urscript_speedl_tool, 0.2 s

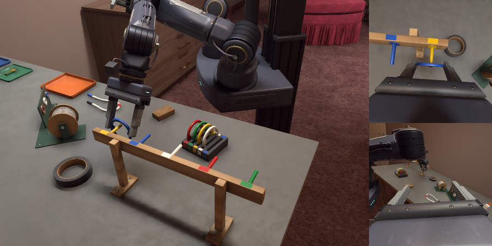R -231 307 1190, -2 11 -99, -93 -36 -2, 110. L -189 451 628, -28 85 -45, -86 -1 52, 69. Camera 580, -3 58 82, 100 6 0

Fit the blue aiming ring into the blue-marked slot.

speedl(in_tool([0.000, 0.000, -0.002, 0.00, 0.00, 0.00]), a=5) # right
rq_move(0) # right
speedl(in_tool([-0.119, -0.020, -0.101, -0.14, 0.01, 0.22]), a=5) # left
rq_move(118) # left
